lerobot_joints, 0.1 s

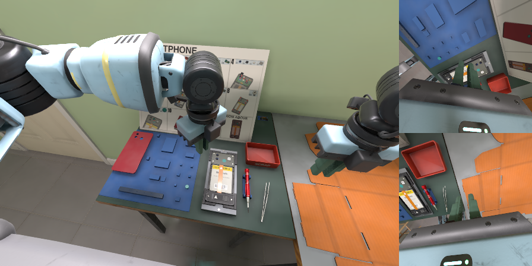R joints 149 55 -111 123 -78 82 66, 436 -242 118, 1 0 -100, -1 -100 0, 15. L joints 131 21 -95 103 96 -86 -50, 475 44 95, 0 0 -100, 75 -67 1, 10. Torso joints 311. Base. Head 9 49. Camera 221 12 445, 65 10 -75, 15 -99 0
{"right_j1.pos": 148.6, "right_j2.pos": 54.5, "right_j3.pos": -111.3, "right_j4.pos": 123.2, "right_j5.pos": -78.3, "right_j6.pos": 81.8, "right_j7.pos": 66.0, "right_grip.pos": 14, "left_j1.pos": 130.6, "left_j2.pos": 21.0, "left_j3.pos": -94.8, "left_j4.pos": 102.8, "left_j5.pos": 95.9, "left_j6.pos": -86.1, "left_j7.pos": -50.4, "left_grip.pos": 9, "t1.pos": 310.5, "forward.pos": 0.0, "left.pos": 0.0, "turn_left.pos": 0.0, "pan.pos": 8.7, "tilt.pos": 48.6}

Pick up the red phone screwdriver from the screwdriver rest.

{"right_j1.pos": 148.8, "right_j2.pos": 54.6, "right_j3.pos": -111.2, "right_j4.pos": 123.2, "right_j5.pos": -78.1, "right_j6.pos": 81.9, "right_j7.pos": 66.0, "right_grip.pos": 14, "left_j1.pos": 132.1, "left_j2.pos": 21.8, "left_j3.pos": -94.7, "left_j4.pos": 103.2, "left_j5.pos": 97.6, "left_j6.pos": -86.8, "left_j7.pos": -25.1, "left_grip.pos": 9, "t1.pos": 308.4, "forward.pos": 0.0, "left.pos": 0.0, "turn_left.pos": 0.0, "pan.pos": 8.8, "tilt.pos": 48.6}
